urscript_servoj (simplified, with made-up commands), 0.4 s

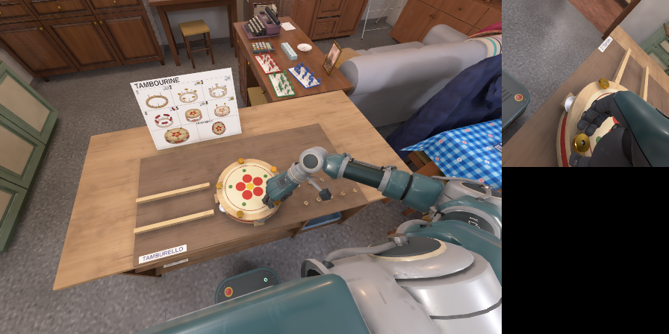R joints 19 65 -48 111 92 -58 -70, 344 -183 79, 0 -1 -100, -11 99 -1, 30, tips 15 25 124, 23 69 125, 7 69 126, -10 40 66, -21 40 59. Torso joints 815. Base. Camera 118 -24 722, 52 -14 -84, -27 -96 0
servoj([0.3250, 1.1264, -0.8464, 1.9384, 1.5977, -1.0140, -1.2282])
rq_move(176)
set_thumb([0.015, 0.025, 0.124])
set_index([0.023, 0.069, 0.125])
set_middle([0.007, 0.069, 0.126])
set_ring([-0.010, 0.040, 0.066])
set_little([-0.021, 0.040, 0.059])
set_torso([0.815])
set_base([0.000, 0.000, 0.0000])

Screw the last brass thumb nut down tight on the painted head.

servoj([0.6297, 0.8957, -1.0561, 1.7495, 1.5942, -1.6170, -1.9095])
set_ring([-0.010, 0.040, 0.065])
set_little([-0.022, 0.040, 0.058])
set_base([0.000, 0.000, 0.0004])
